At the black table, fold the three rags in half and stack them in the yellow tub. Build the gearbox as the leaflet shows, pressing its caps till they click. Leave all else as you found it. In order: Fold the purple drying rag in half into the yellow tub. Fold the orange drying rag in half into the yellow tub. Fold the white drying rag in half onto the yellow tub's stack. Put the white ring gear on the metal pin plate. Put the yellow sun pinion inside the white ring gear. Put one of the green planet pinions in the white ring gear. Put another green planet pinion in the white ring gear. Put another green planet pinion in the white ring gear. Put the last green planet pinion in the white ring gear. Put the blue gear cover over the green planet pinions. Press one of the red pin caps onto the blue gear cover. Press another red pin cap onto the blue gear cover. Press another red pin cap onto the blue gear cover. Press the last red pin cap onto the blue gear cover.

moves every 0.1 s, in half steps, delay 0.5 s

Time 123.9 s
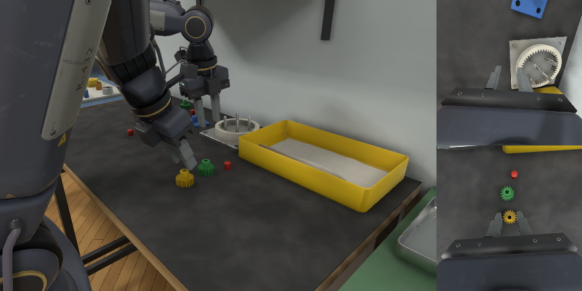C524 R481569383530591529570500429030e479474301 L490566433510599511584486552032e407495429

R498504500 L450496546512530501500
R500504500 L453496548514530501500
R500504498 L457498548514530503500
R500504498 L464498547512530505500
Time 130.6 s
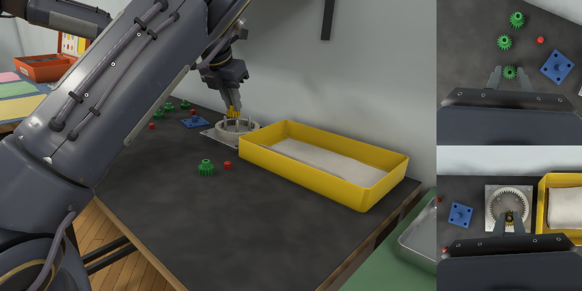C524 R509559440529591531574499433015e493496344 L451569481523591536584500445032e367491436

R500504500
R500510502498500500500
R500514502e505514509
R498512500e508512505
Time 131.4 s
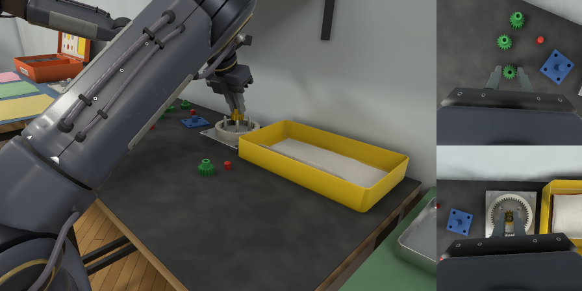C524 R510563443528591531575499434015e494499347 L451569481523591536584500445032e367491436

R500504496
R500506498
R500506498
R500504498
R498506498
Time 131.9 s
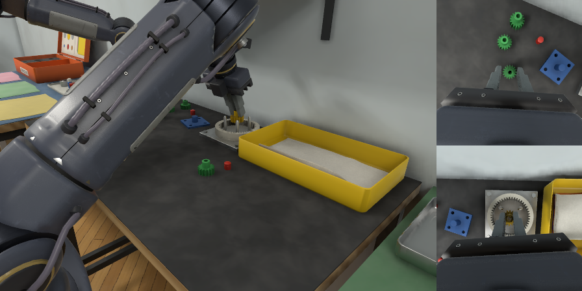C524 R510565444528591531575499434015e495500347 L451569481523591536584500445032e367491436

R498506498
R500506498
R500504498
R500504498
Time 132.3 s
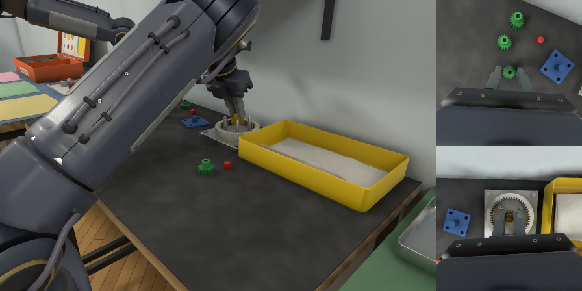C524 R511566443528591531575499434015e495500347 L451569481523591536584500445032e367491436

R498504498
R498506496
R500506496
R500506498
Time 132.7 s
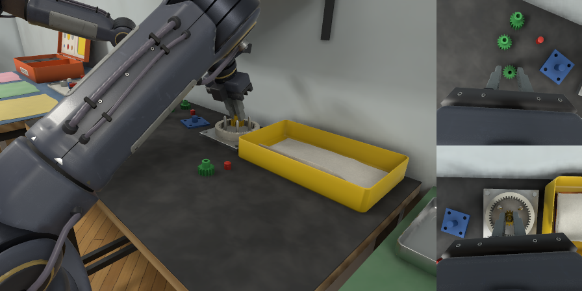C524 R511568443528591531575499434015e495501348 L451569481523591536584500445032e367491436

R500506498
R500506498
R500504498
R498504498
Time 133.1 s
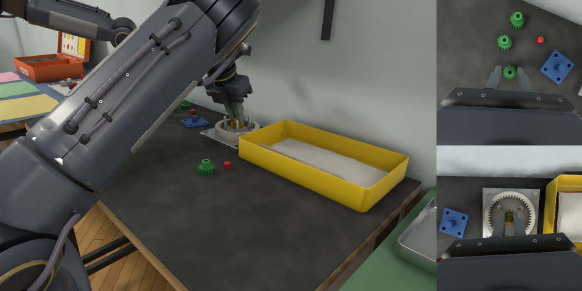C524 R510569443528591531575499434015e495501348 L451569481523591536584500445032e367491436

R498504498
R500506498
R500506496
R500506496
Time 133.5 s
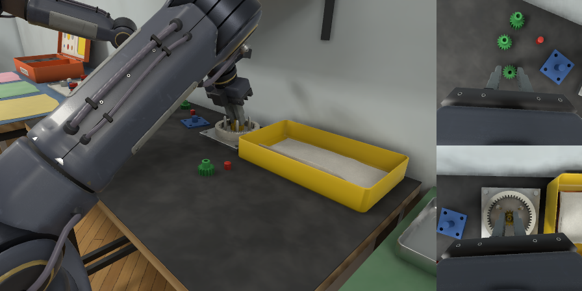C524 R511571443528591531575499434015e496502348 L451569481523591536584500445032e367491436

R500506496
hold
hold
R500498498
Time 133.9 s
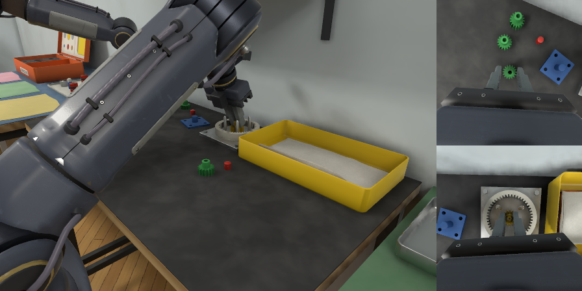C524 R511572443528591531575499434015e496502348 L451569481523591536584500445032e367491436

hold
hold
hold
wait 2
R498498496502500498513
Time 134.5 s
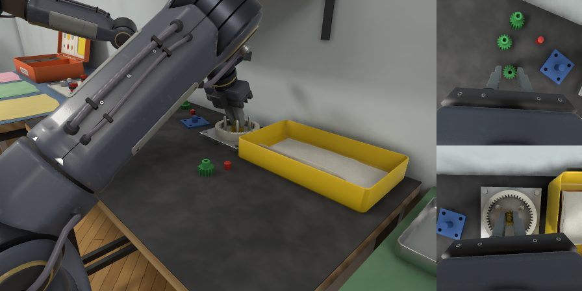C524 R511572443528591531575500433015e496502348 L451569481523591536584500445032e367491436

hold
R498498496500500500500
hold
R496500498
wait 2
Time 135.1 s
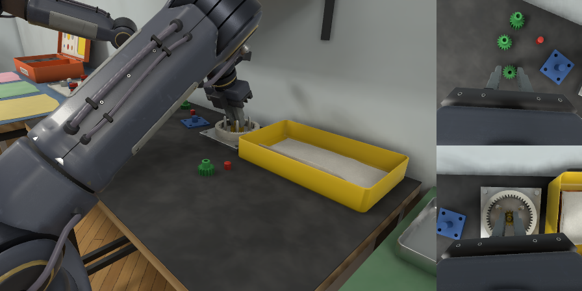C524 R511572443529590532575500433015e496502348 L451569481523591535584500445032e367491436

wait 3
R496498498
R494492495
R493484493
R491476491
R493472491
R493472491
R493474491
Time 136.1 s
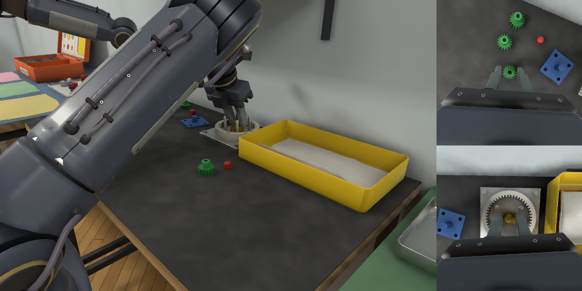C524 R511572443529591531574500433028e496501348 L451569481523591536584500445032e367491436

R495480493
R496488496
hold
hold
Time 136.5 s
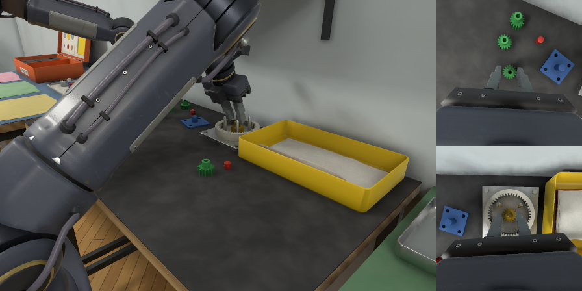C524 R509568442529591531575499433028e495500346 L451569481523591536584500445032e367491436

hold
R492498481 L500498498500500500497
R483498464 L500498498500500500497
R473496447 L500498496
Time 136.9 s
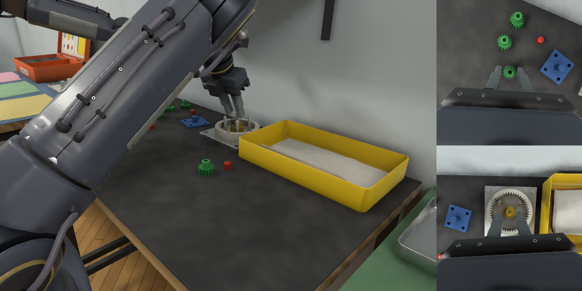C524 R509564441529591531575499434028e494498345 L451569481523591536584500445032e367491436

R466498437 L500500496
R466498433 L500500496
R468500427 L500500496
R470500427 L502500496
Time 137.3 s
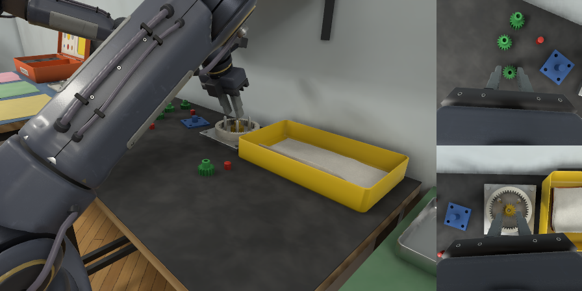C524 R507564439529591531575499433028e494497344 L451569481523591535584500445032e367491436

R473502423 L500502498
R477502426500498502500
R479504424
R479506424500498500500 L500500498
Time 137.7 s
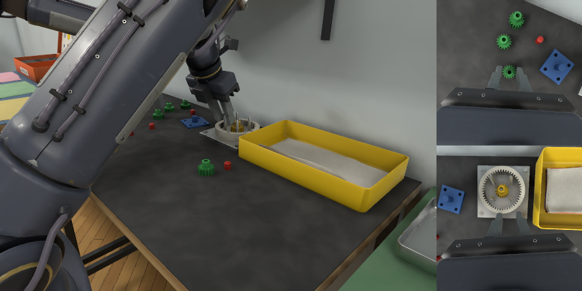C524 R501563426529590532575500433028e493490334 L452570481523591535584500445029e367492436

R481508426500498500500 L500502498
R482518434500498500500 L500504498
R485528442 L500506498
R491534465498498500500e505502488 L500506498
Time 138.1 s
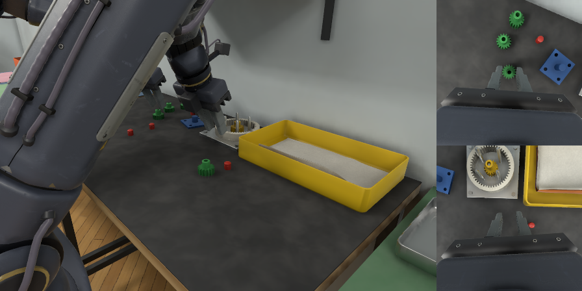C524 R496564411528591532575500434028e490483321 L452570481523591535584500445029e367492436

R495532486 L500506498
R498522496
hold
hold
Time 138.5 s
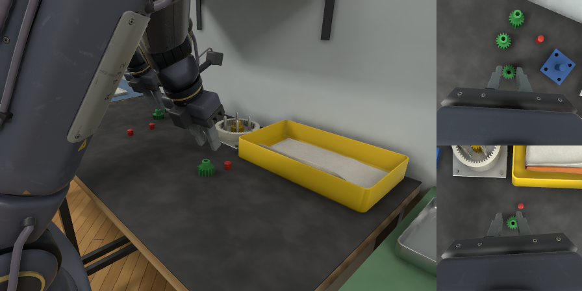C524 R492567397528590533576500435028e486478309 L452571481523591535584500445029e368492437

hold
R500498500 L498500500
R500502500 L498502500
R500506500 L498506498
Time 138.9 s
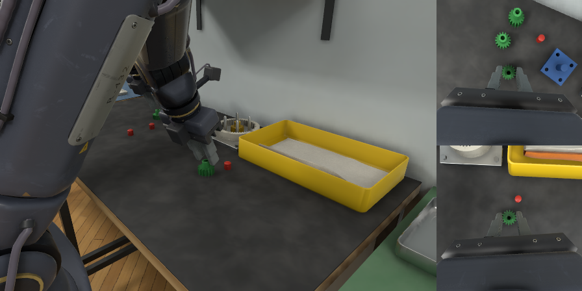C524 R492573393528591532577499436028e487479308 L452572481523591535584500445029e368492437

R498506500 L498506498
R498506500502500500500 L498506498
R498506500 L498506500
R500506498 L498508500
R500504498
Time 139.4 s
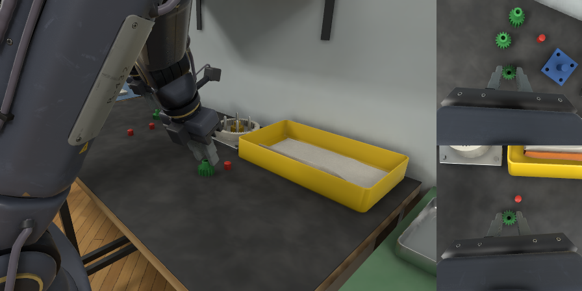C524 R492573394528591532576500436028e487479309 L452573481523591535584500445029e368492437

hold
hold
hold
R498498498500500502472 L500498498500500500471
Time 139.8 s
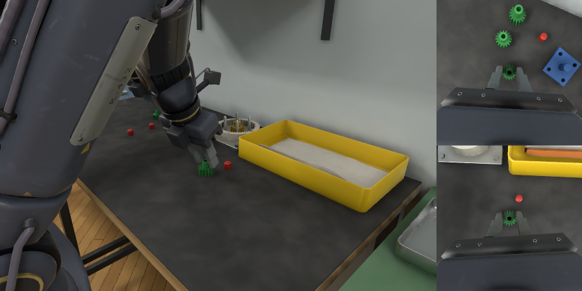C524 R491575394527590533576500436028e487479310 L452574481523591535584500445029e368493438

hold
hold
hold
hold
hold
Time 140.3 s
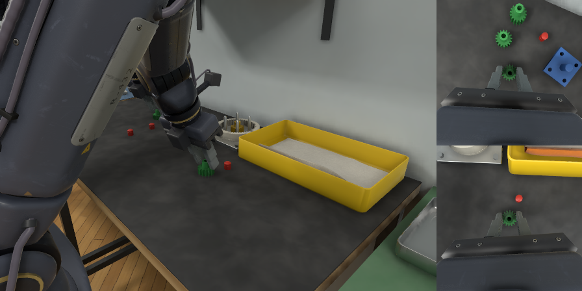C524 R492575394527590533576500436028e488479310 L451575481523591535584500445029e368493438

hold
hold
hold
R500482500
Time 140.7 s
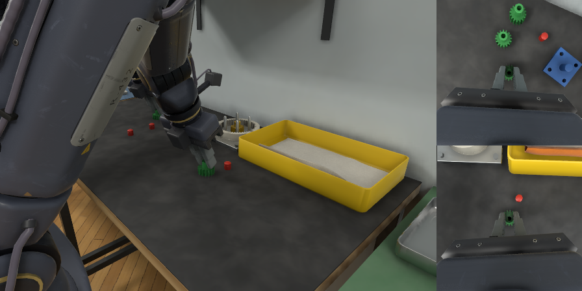C524 R491575394527591533576501436016e488479310 L452575481523591535584500445016e368493438

R500462500
R500442504
R503436512500498500500
R509446535500494500500
R515468558500488500500
R518484572500486498500
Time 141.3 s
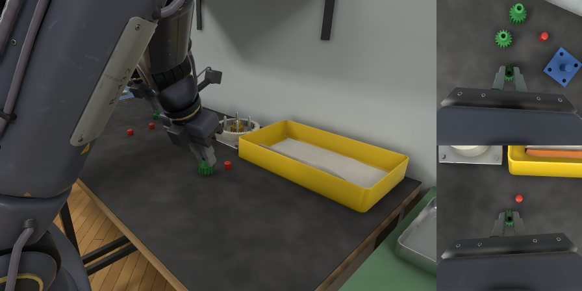C524 R492571394527591533576501436016e487478308 L452575481523591535584500445016e368493438

R519490574500486498500
R522492572500486500500
R522490572502486500500
R521492574502488500500
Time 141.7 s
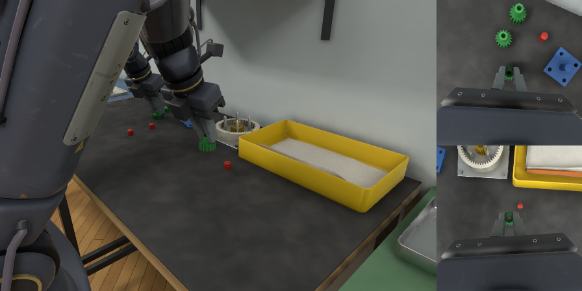C524 R493562399526591533578501438016e485478306 L452575481523591535584500445016e368493438

R522492572502490498500
R524494572500492498500
R528496571
R530498569502498500500
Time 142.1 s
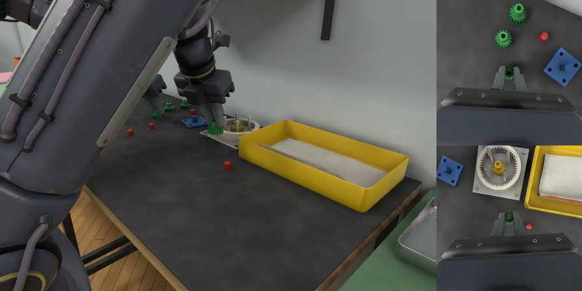C524 R497560415522591535584500446016e492483318 L452575481523591535584500445016e368493438

R532498569
R532498567
R530498565
R526502551
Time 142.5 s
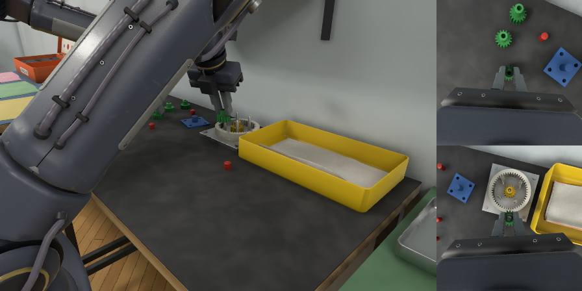C524 R502559430520591537588500452016e496490330 L452575481523591535584500445016e368493438

R517504532
R507502513
hold
R500498498500500500500
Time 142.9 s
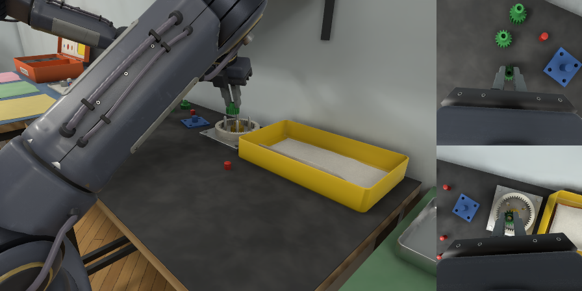C524 R509559447519591537588501453016e496500346 L452575481523591535584500445016e368493438

hold
hold
R498498498
hold
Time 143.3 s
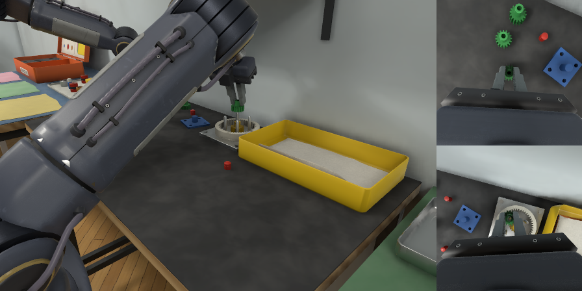C524 R511560452520591538588500453016e495504351 L452575481523591535584500445016e368493438

R498498498
R498498498
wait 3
R498502498
R498506498500498500500
R498510496
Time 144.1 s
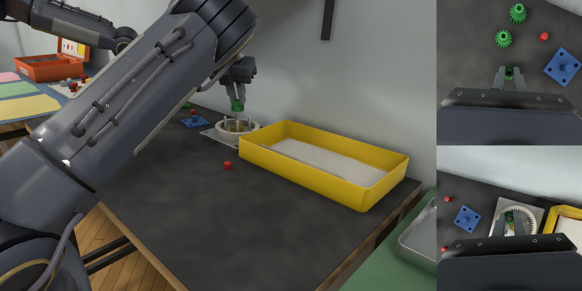C524 R511559452520591537588500453016e495504351 L452575481523591535584500445016e368493438

R500510496
R500508498
R500508498
R498510498
R498510498
R498510498
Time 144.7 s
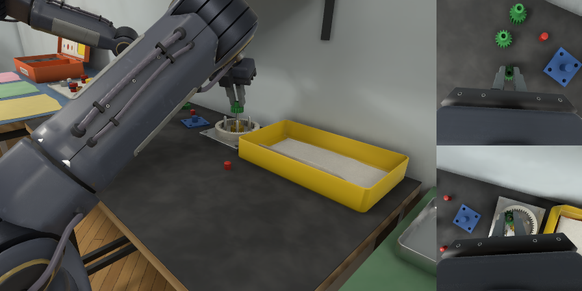C524 R511561452519591537589500454016e495504351 L452575481523591535584500445016e368493438

R500508498
R500508498
R500508498
R498508498
